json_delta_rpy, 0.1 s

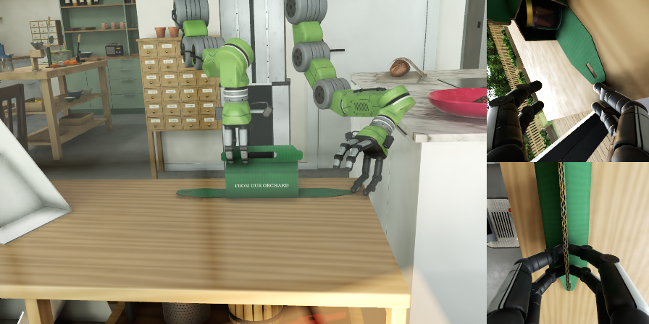R 625 23 94, 1 0 -100, 100 1 1, 0, tips 18 -8 143, 18 6 143, -18 7 143, -18 -7 143. L 645 305 51, 60 -50 -63, -41 48 -78, 79, tips 18 47 147, 18 -48 147, -18 -48 147, -18 48 147. Base. Camera 1745 180 419, -95 -12 -28, -12 99 -4

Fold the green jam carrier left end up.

{"right": {"position": {"x": -0.6, "y": 0.0, "z": 1.9}, "thumb": {"thumb_x": 0.0, "thumb_y": 1.1, "thumb_z": -1.0}, "index": {"index_x": 0.0, "index_y": -1.1, "index_z": -1.0}, "middle": {"middle_x": 0.0, "middle_y": -1.1, "middle_z": -1.0}, "ring": {"ring_x": 0.0, "ring_y": 1.1, "ring_z": -0.9}}, "left": {"position": {"x": 0.5, "y": -0.4, "z": 7.1}, "grip": 0.64, "thumb": {"thumb_x": -0.9, "thumb_y": 1.0, "thumb_z": -0.1}}}
